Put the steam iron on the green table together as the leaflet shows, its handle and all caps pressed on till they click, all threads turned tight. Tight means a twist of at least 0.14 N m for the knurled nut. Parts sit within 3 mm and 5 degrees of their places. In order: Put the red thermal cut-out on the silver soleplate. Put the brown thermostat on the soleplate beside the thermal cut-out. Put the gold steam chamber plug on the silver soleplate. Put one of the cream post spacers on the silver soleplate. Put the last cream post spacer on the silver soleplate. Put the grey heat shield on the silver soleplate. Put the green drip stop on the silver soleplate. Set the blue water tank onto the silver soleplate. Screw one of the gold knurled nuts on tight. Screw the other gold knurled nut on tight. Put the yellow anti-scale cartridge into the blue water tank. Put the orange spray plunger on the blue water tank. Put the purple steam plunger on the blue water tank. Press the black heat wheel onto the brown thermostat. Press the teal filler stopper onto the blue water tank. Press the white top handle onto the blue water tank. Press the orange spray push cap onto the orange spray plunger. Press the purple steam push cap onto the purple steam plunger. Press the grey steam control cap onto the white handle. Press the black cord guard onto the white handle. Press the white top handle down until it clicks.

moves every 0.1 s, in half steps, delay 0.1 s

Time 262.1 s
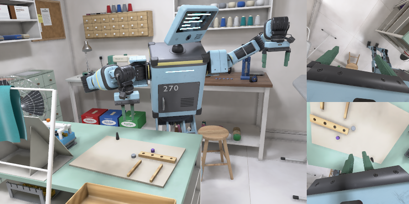C518 R473608502500600500401500483027e418571553 L660565564500600500400500492110e673538635

R601564470
R580590478
R555604485
R532602492
R514584496
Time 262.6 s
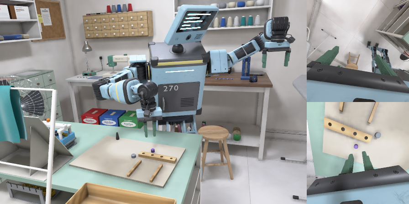C518 R492628496500600500401500483027e431579544 L660565564500600500400500492110e673537635

R504556498
R500530500
hold
hold
hold
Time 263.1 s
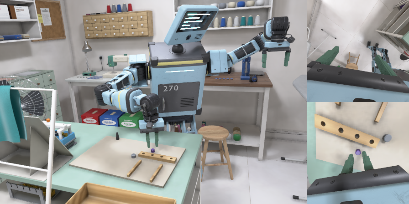C518 R493638496500600500401500483027e432585544 L660565564499600500400499492110e673537635

hold
R500514500e498500501
R500528500e500504500
R500530500
R500524500
R500514500
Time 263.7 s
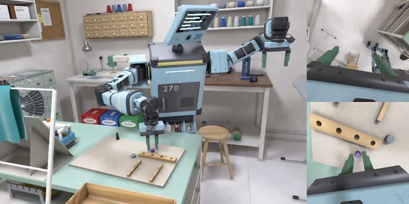C518 R493643496500600499401500483027e432587544 L660565564499600500400499492110e673538635

R500506500
hold
R500500500500500500473
hold
hold
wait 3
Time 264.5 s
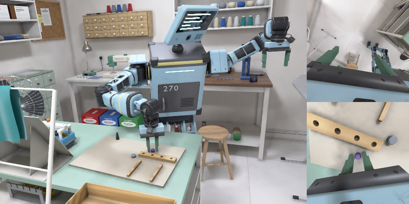C518 R493645496500600499401500483024e433587544 L660565564499600500400499492110e673538635

hold
hold
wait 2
R500494500
R500484500
R498456501500506500500
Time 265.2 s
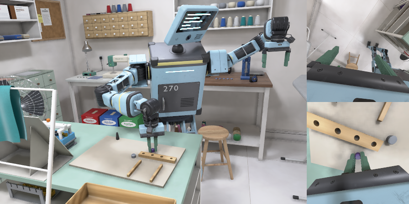C518 R493644496500600499401500483017e432587544 L660565564499600500400499492110e673538635

R495430503500512500500
R482404504500518500500
R468392506500520500500
R445394510500522500500e462448518
R425408515500522500500
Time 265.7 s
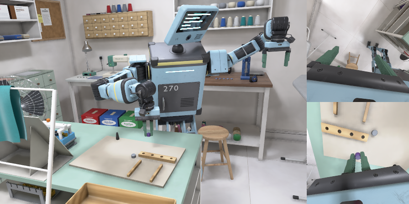C518 R488621497500600499400500497017e429579545 L660565564499600500400499492110e673538635

R407430517502522499500
R391454522503522501500
R382474522500522500500
R379490524500522500500
R379498524500522500500
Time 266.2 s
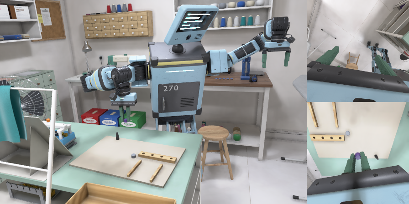C518 R457607504501600499402501520017e409572561 L660565564499600500400499492110e673537635

R379500524501524502500e443492571
R379500524501524502500
R379500524500522500500
R376500523500522500500
R376502523500522500500
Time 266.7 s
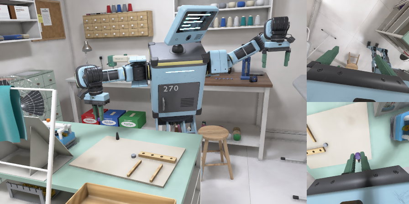C518 R428607510500600499407501538017e398571577 L660565564499600500400499492110e673538635

R379500524500522500500
R379498524501522502500
R378500522501522502500
R378500522498522501500
R379500524498522501500
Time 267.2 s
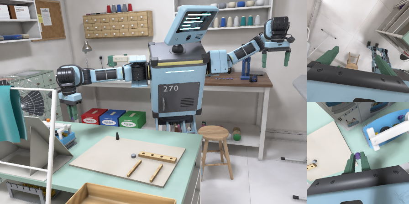C518 R391607517500600499418501558017e391571593 L660565564499600500400499492110e673538635

R379500524501522502500
R378504522501522502500
R381506520500522500500
R392508520498520501500
R408512517499518503500e505494478
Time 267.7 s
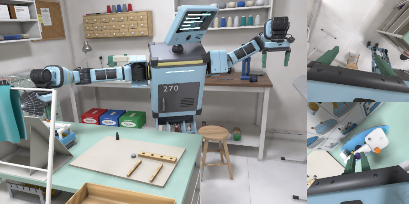C518 R359608524501600499432502573017e391571593 L660565564499600500400499492110e673538635

R443516509e506496484
R474516501499504503500e502498495
R495512498501502502500
R499504498
hold
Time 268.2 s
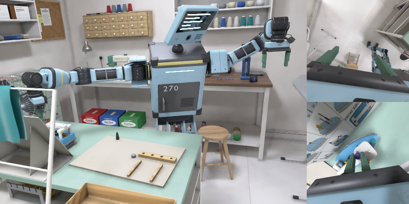C518 R351611525500600499436501577017e392570591 L660565564499600500400499492110e673538635

hold
hold
hold
R502500499
hold
R502500499
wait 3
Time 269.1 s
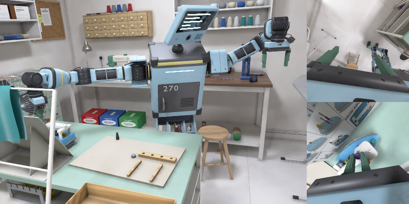C518 R352612525500600499436501577017e392570590 L660565564499600500400499492110e673538635

R500502500
R500508500
R498512501502500499500
R498512501
R500510500
R502510499
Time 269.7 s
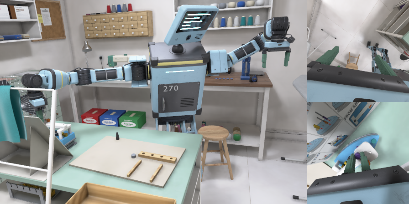C518 R352614525500600500436500577017e392571590 L660565564499600500400499492110e673538635

R500512500
R500512500
R500508500
hold
hold
R497508499
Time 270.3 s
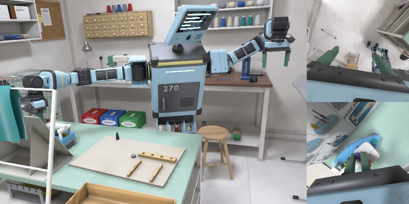C518 R352616525500600499436500577017e392571591 L660565564499600500400499492110e673538635

R497512499
R500516500
R500518500
R497520499
R497522499
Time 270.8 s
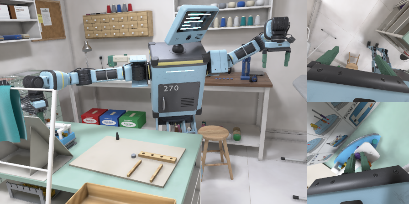C518 R352616525500600499436501577017e392571591 L660565565499600500400499492110e673538635

R497524499
R497522499
R497514499
R497506499
R497502499
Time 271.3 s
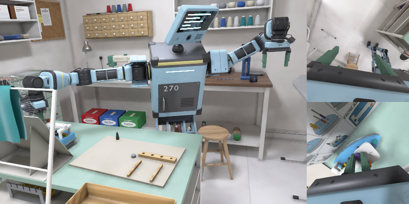C518 R352616525500600499436501577017e392571591 L660565565499600500400499492110e673538635

R498498501
R500498500
hold
hold
hold
R500500500500500500510
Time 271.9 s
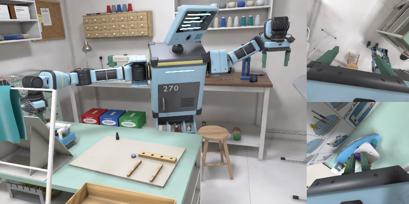C518 R352616525500600500436500577017e392571590 L660565564499600500400499492110e673538635

R500500500500500500507
hold
hold
R500490500
R502472499
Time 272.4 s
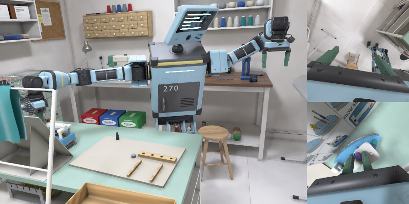C518 R352616525500600500436500577024e392571590 L660565564499600500400499492110e673538635

R523460492
R560460481
R593468472
R612482465
R620492463
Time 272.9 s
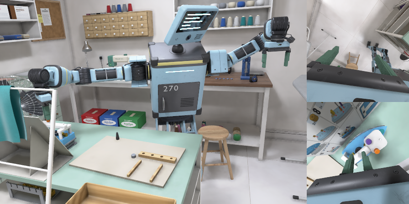C518 R369606519500600499436500577024e392570591 L660565564499600500400499492110e673538635

R622498463
R620502463502500499507e510498473
R621502461
R621500461
R623502462499500498500
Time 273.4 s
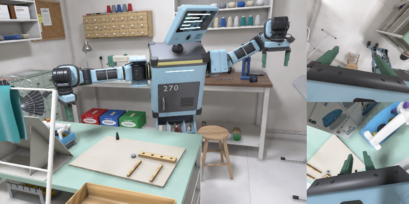C518 R398606510499600500436500577031e394570586 L660565564500600500400500492110e673537635

R621500461
R619500462e534502440
R619500462e539496437
R620500463500500500500
R620504463
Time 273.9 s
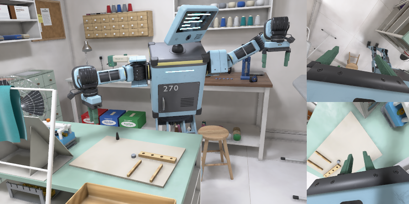C518 R431606499500600500436500577031e402571571 L660565564500600500400500492110e673537635

R619510462
R613524462
R610544466e560512445
R595568471
R575588476
